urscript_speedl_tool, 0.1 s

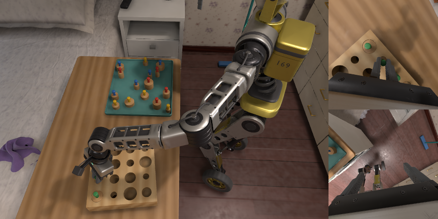R 200 673 1188, 0 100 0, 46 0 89, 110. L -246 842 324, -24 95 -20, -65 0 76, 14. Base. Camera 923, -1 80 60, 100 1 0

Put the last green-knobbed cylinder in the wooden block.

speedl(in_tool([0.000, 0.000, 0.000, 0.00, 0.00, 0.00]), a=5) # right
rq_move(0) # right
speedl(in_tool([-0.004, -0.001, 0.011, 0.00, 0.00, 0.00]), a=5) # left
rq_move(254) # left
set_base([0.000, 0.000, 0.00])
